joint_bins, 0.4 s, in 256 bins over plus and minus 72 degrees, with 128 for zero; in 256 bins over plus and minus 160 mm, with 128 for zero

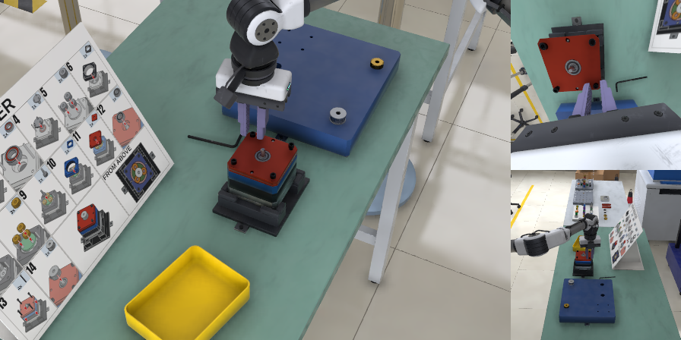R joints 22 108 -94 89 109 -86 137, 749 220 117, 0 1 -100, 95 32 0, 17. Torso joints 614. Camera 203 979 1024, 39 -55 -73, -81 -59 1

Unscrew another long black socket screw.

128 128 127 128 128 129 142 1 128
